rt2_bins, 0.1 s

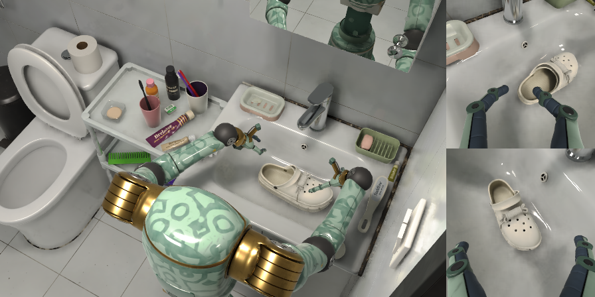R 488 -153 861, 25 52 -82, 90 -44 0, 83, tips 0 -63 88, 0 63 88. L 501 68 877, 54 -42 -73, -62 -79 -1, 28, tips 0 20 97, 0 -19 97. Camera -306 -256 2164, 48 27 -83, 47 -88 -2

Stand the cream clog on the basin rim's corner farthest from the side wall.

0 128 128 121 128 128 128 0 128 128 128 128 128 128 128 128 121 128 128 128 167 128 128 128 128 128 128
